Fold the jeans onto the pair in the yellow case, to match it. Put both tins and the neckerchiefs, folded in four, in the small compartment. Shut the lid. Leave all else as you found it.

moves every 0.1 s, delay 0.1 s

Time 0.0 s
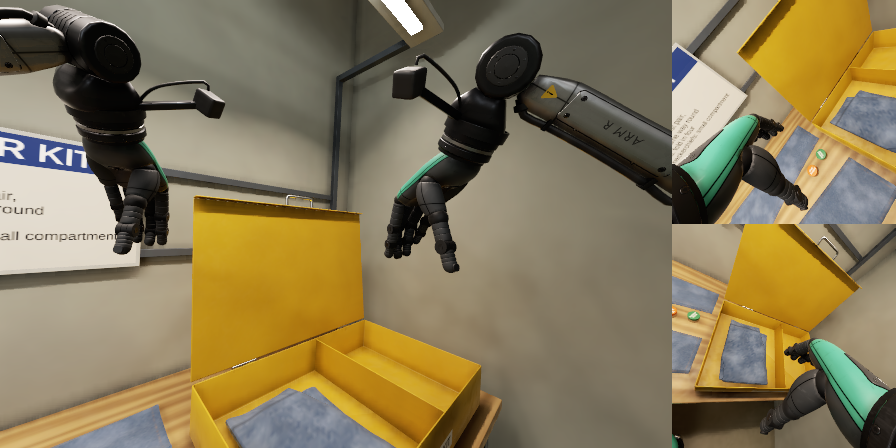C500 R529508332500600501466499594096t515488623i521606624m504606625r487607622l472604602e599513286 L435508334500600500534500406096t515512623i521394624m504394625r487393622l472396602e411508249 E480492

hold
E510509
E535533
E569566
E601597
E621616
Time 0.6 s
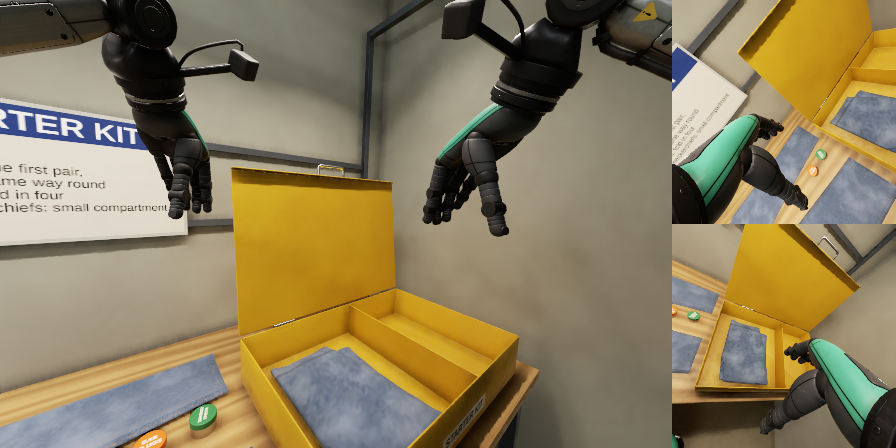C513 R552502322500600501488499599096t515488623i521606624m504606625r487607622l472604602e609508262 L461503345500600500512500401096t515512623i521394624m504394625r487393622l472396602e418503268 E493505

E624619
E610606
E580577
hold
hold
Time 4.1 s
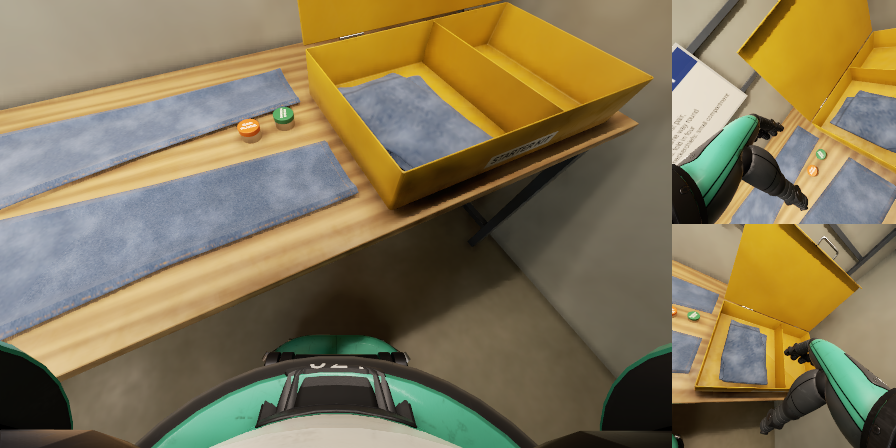C561 R563485323500600501500499600096t515488623i521606624m504606625r487607622l472604602e613491256 L475485356500600500500500400096t515512623i521394624m504394625r487393622l472396602e423486284 E500552

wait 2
B500501501
B500506505
B499515513
R496499500 L496500500 B497525523
B496534531
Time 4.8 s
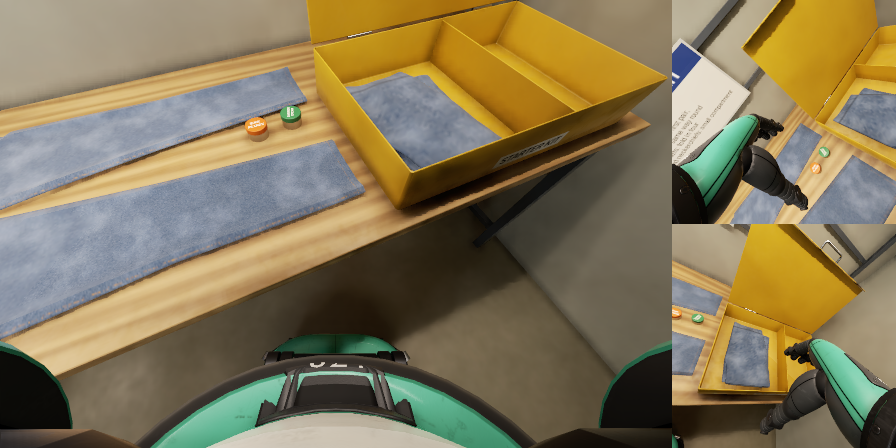C561 R563485323499600501500499600096t515488623i521606624m504606625r487607622l472604602e611491256 L475485356499600500500500400096t515512623i521394624m504394625r487393622l472396602e422486284 E500552

B495542538
B495549544
B494553549
B493556552
B492558553
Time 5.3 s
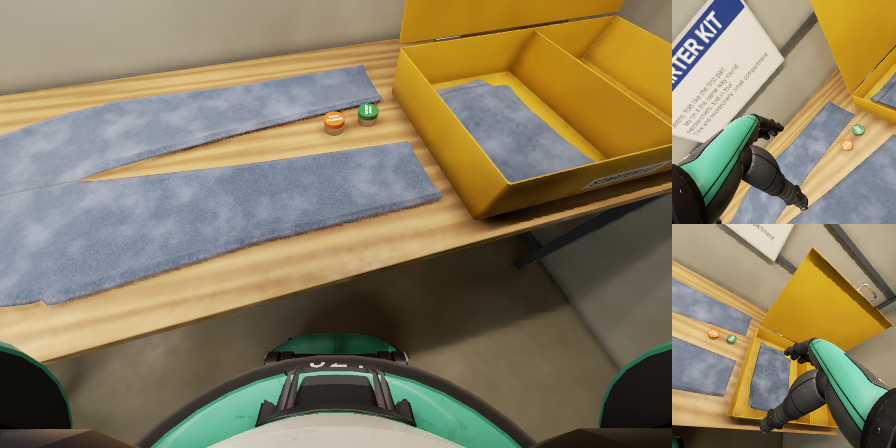C561 R563485323500600501500499600096t515488623i521606624m504606625r487607622l472604602e612490255 L475485356500600500500500400096t515512623i521394624m504394625r487393622l472396602e423486284 E500552

B493557552
B493554550
B494550546
B495544540
B497536533
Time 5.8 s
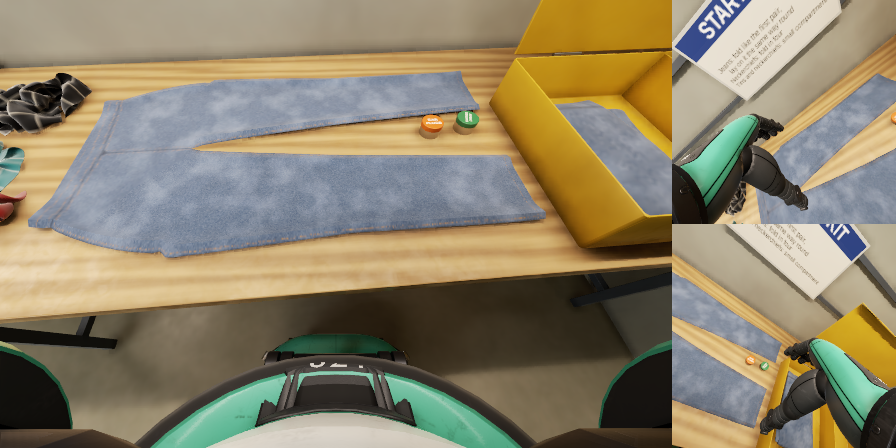C561 R562485323500600501500499600096t515488623i521606624m504606625r487607622l472604602e614490256 L475485356500600500500500400096t515512623i521394624m504394625r487393622l472396602e424486284 E500552

B498527525
B498517516
hold
hold
hold
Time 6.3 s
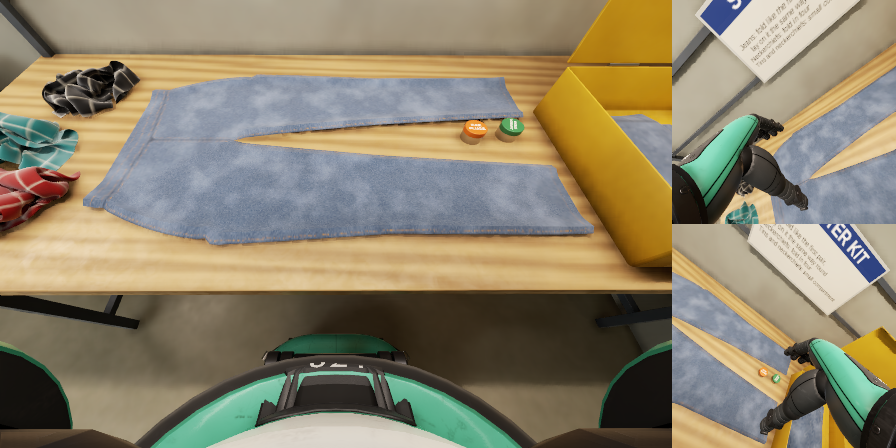C561 R562485323500600501500499600096t515488623i521606624m504606625r487607622l472604602e613490256 L475485356500600500500500400096t515512623i521394624m504394625r487393622l472396602e424486285 E500552

hold
hold
hold
hold
hold
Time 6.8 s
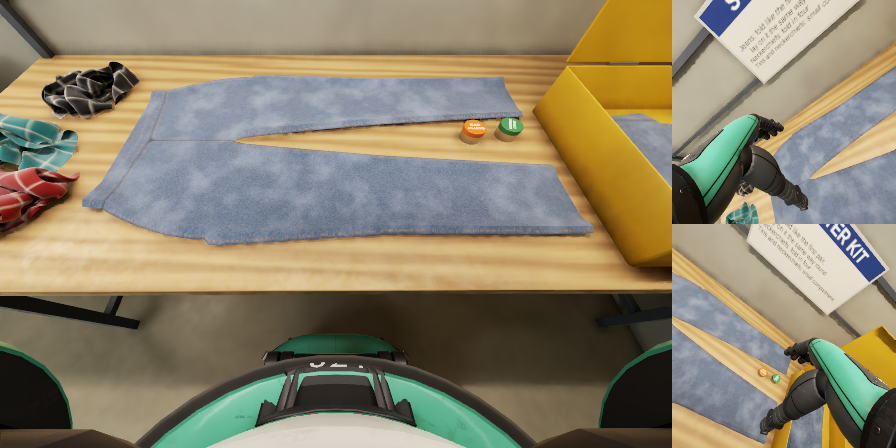C561 R562485323500600501500499600096t515488623i521606624m504606625r487607622l472604602e613491256 L475485356500600500500500400096t515512623i521394624m504394625r487393622l472396602e424486284 E500552

hold
hold
R499500500
R499504501e500509508 L499505501e501510507
R500512502e500521516 L500512502e502524514
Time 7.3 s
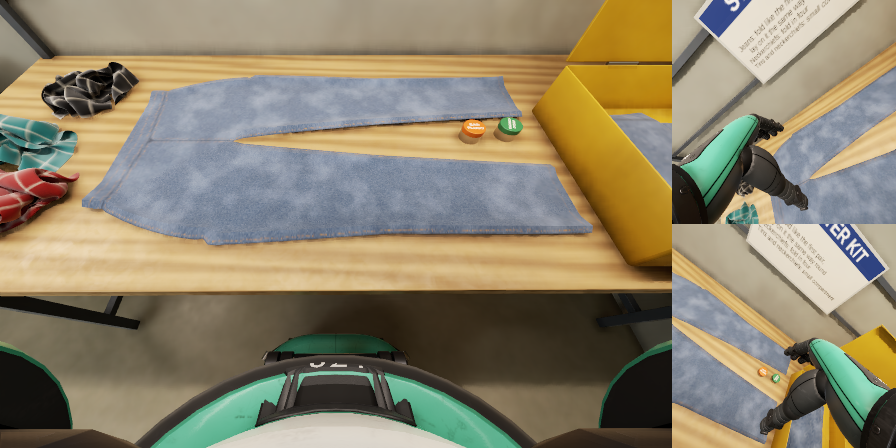C561 R562485323500600501500499600096t515488623i521606624m504606625r487607622l472604602e613491257 L475485356500600500500500400096t515512623i521394624m504394625r487393622l472396602e423487285 E500552

R501521503499500500500e500531521 L501521503499500500500e503535518
R500525504e500535521 L501526504e502539519
R500527503499500500500e501535519 L500528503e501539518
R499524500e500531516 L499524500e501534515
R499520499e499529515 L499521499e503530513
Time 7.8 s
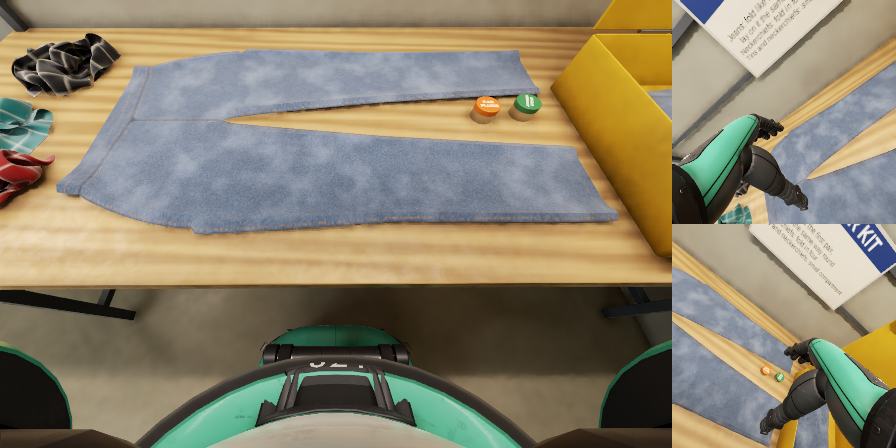C564 R563486319500600500500500600096t515488623i521606624m504606625r487607622l472604602e613497261 L475487352500600499500499400096t515512623i521394624m504394625r487393622l472396602e424494289 E500552

R500519499e498528515 L500519499e504529512
R500521500e499528514 L501521500499500500500e505531513
R500519500e499524510 L501519500e505528512
R500520500e501521505 L500520499e502527511
R500519499e501519502 L499518498e499522508
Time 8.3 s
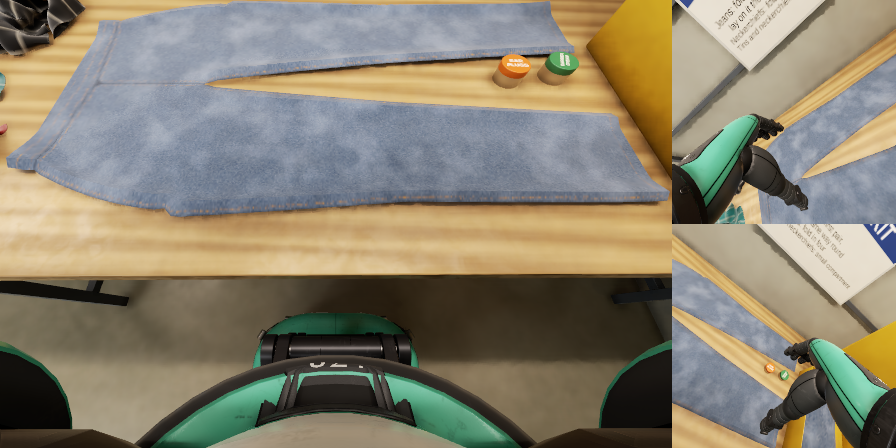C568 R563482312500600500500500600096t515488623i521606624m504606625r487607622l472604602e613496261 L475483346500600499500499400096t515512623i521394624m504394625r487393622l472396602e425495289 E500552

R500518498e501519501 L500518498e496518505
R500517497e500519502 L500517497e496517503
R500512497e498517503 L500512497501500500500e498515503
R500505496501500500500e498510502 L500504497
R500499496 L500498496
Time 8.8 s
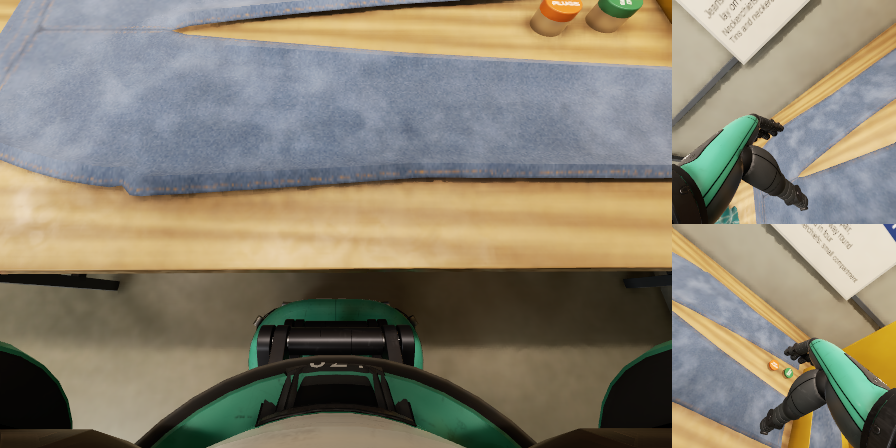C572 R563475304500600500500500600096t515488623i521606624m504606625r487607622l472604602e613490254 L475475338500600500500500400096t515512623i521394624m504394625r487393622l472396602e424488284 E500552

hold
hold
hold
hold
B502499501
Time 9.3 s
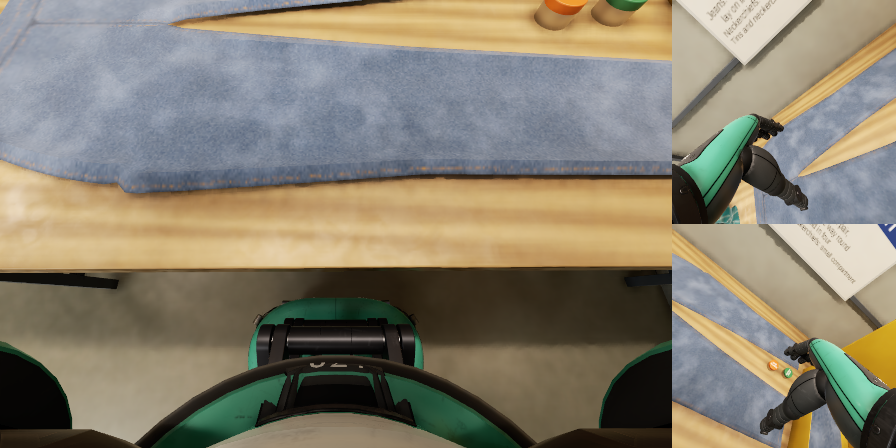C572 R563474304500600501500499600096t515488623i521606624m504606625r487607622l472604602e613490255 L475475337500600500500500400096t515512623i521394624m504394625r487393622l472396602e424488284 E500552

B508497505
B516494510
R500502503 B523491514
B527489517
B527489517
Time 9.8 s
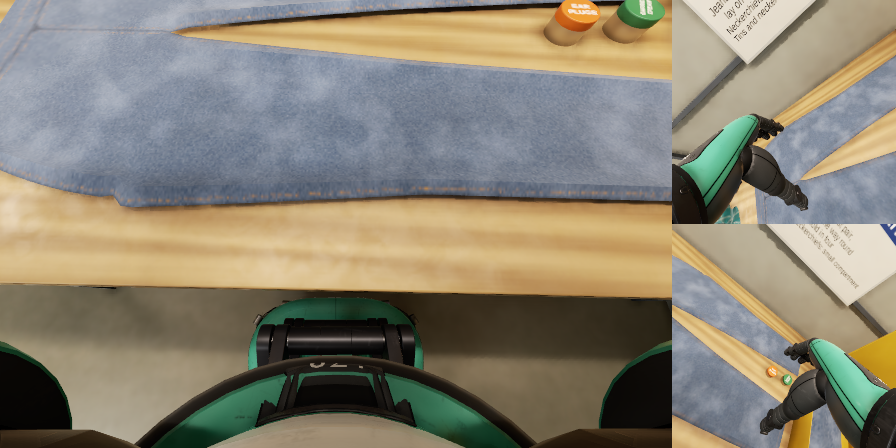C572 R563475304500600501500499600096t515488623i521606624m504606625r487607622l472604602e613490255 L475475337500600500500500400096t515512623i521394624m504394625r487393622l472396602e424488284 E500552

B524491515
B517493511
hold
hold
hold
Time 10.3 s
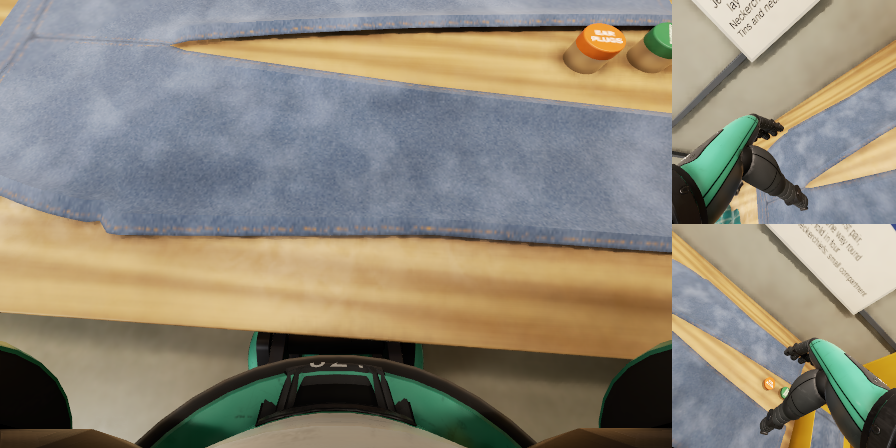C572 R563475304500600501500499600096t515488623i521606624m504606625r487607622l472604602e613490254 L475475337500600500500500400096t515512623i521394624m504394625r487393622l472396602e424488284 E500552

hold
hold
hold
hold
hold
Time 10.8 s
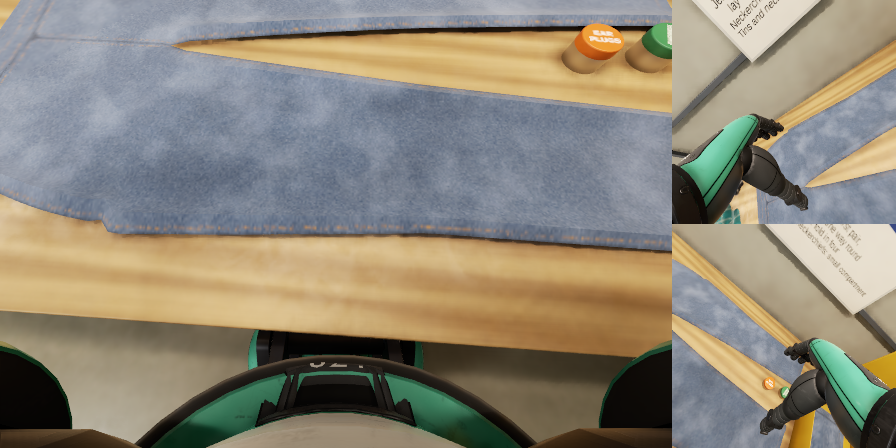C572 R563475304500600501500499600096t515488623i521606624m504606625r487607622l472604602e613490255 L475475337500600500500500400096t515512623i521394624m504394625r487393622l472396602e424488284 E500552

hold
hold
R500500500 L500500500 E500499
E499484
E498455
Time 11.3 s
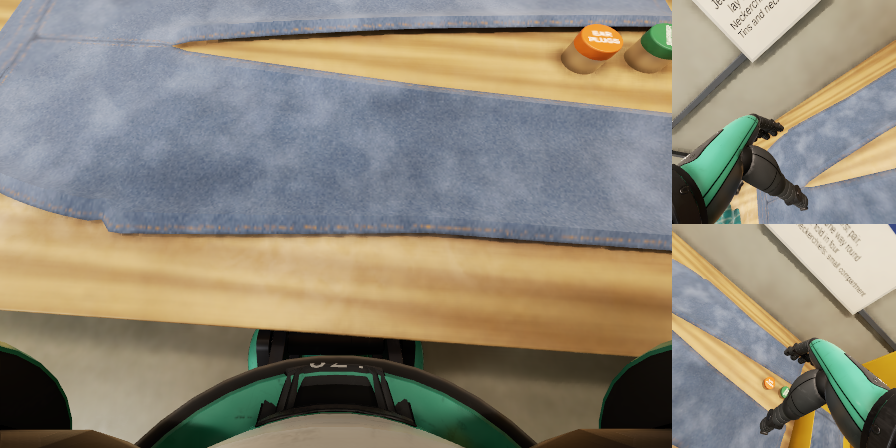C571 R562475304500600501500499600096t515488623i521606624m504606625r487607622l472604602e613490254 L475475337500600500500500400096t515512623i521394624m504394625r487393622l472396602e424488284 E500551

E495422
E494400
E494398
E495417
E497449
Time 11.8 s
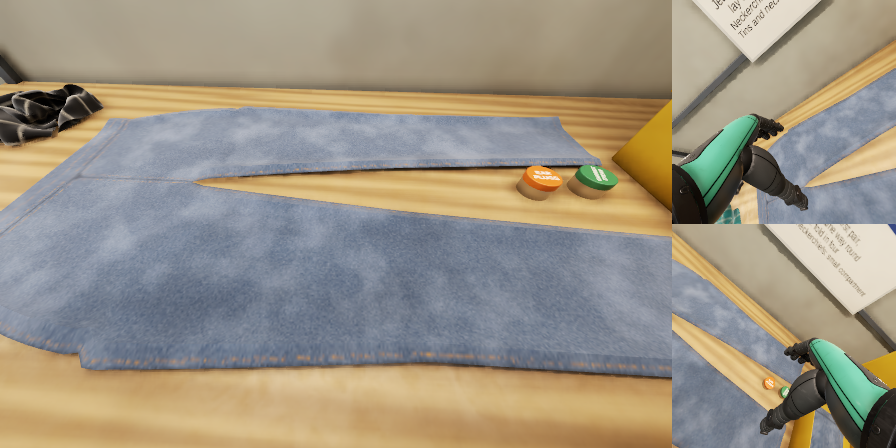C545 R561482298500600501497499600096t515488623i521606624m504606625r487607622l472604602e612498250 L472483329500600500503500400096t515512623i521394624m504394625r487393622l472396602e423496275 E498525

hold
hold
hold
hold
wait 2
R511511516500502499500t500501500i500499500r500499500l500499501 L483511509500498501500t500499500i500501500r500502500l500501501e484502494
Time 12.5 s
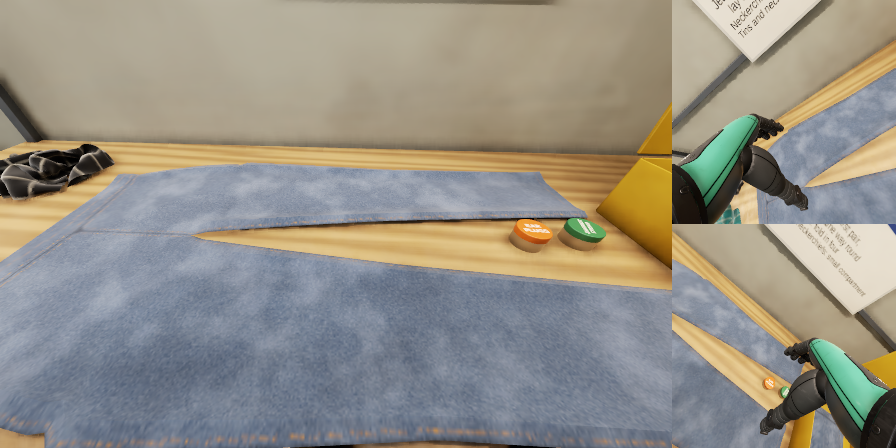C540 R560484297500600501497499600096t515488623i521606624m504606625r487607622l472604602e612499250 L472485328500600500503500400096t515512623i521394624m504394625r487393622l472396602e422498273 E498520

R522523531500503499500t500506502i500497501m500498500r500497500l500498501 L466522518500497501500t500494502i500503501m500502500r500503500l500502501e468504487
R525528538500504499500t500502501i500499501r500498500l500499501 L457528522500496501500t500498501i500501501r500502500l500501501e464507485
R525527537500505499500t500502501i500497501m500496500r500497500l500498501 L459526521500496501500t500498501i500503501m500504500r500503500l500502501e471509488
R525527535500505499500 L461526520500495501500
R525527534500504499500t500503500r500498500 L463526519500495501500t500497500r500502500
